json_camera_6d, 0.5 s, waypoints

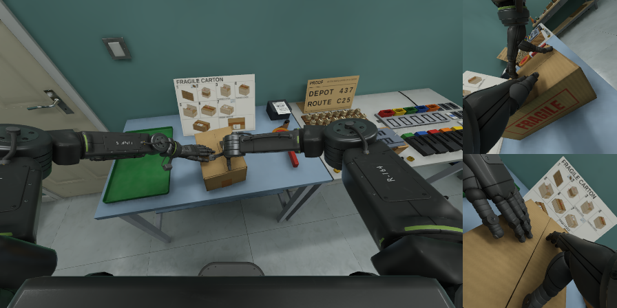R -23 14 712, 1 63 78, -24 -75 61, 81, tips 13 -31 89, 19 110 90, 3 114 88, -11 111 87, -26 105 70. L -155 42 709, 6 58 81, -90 37 -20, 26, tips 47 -87 63, 23 -120 81, 4 -131 83, -15 -121 82, -33 -103 72. Base. Head 0 52. Camera 1530, 0 -61 -79
{"right": {"position": [-0.023, 0.014, 0.712], "rotation": [-0.970, 0.192, -0.148, -0.243, -0.753, 0.611], "gripper": 0.081, "thumb": [0.013, -0.031, 0.089], "index": [0.019, 0.110, 0.090], "middle": [0.003, 0.114, 0.088], "ring": [-0.011, 0.111, 0.087], "little": [-0.026, 0.105, 0.070]}, "left": {"position": [-0.155, 0.042, 0.709], "rotation": [0.422, 0.721, -0.549, -0.905, 0.375, -0.202], "gripper": 0.026, "thumb": [0.047, -0.087, 0.063], "index": [0.023, -0.120, 0.081], "middle": [0.004, -0.131, 0.083], "ring": [-0.015, -0.121, 0.082], "little": [-0.033, -0.103, 0.072]}, "base": [0.000, 0.000, 0.000], "head": [-0.001, 0.909]}

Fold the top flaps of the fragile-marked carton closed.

{"right": {"position": [0.019, -0.034, 0.648], "rotation": [-0.896, 0.342, -0.283, -0.444, -0.683, 0.579], "gripper": 0.081, "thumb": [0.013, -0.031, 0.089], "index": [0.019, 0.108, 0.091], "middle": [0.005, 0.108, 0.092], "ring": [-0.011, 0.111, 0.087], "little": [-0.026, 0.105, 0.070]}, "left": {"position": [-0.177, 0.006, 0.640], "rotation": [0.396, 0.723, -0.566, -0.915, 0.359, -0.181], "gripper": 0.019, "thumb": [0.047, -0.087, 0.063], "index": [0.023, -0.120, 0.082], "middle": [0.004, -0.118, 0.096], "ring": [-0.014, -0.122, 0.082], "little": [-0.033, -0.103, 0.071]}, "base": [0.000, 0.000, 0.000], "head": [0.001, 0.909]}
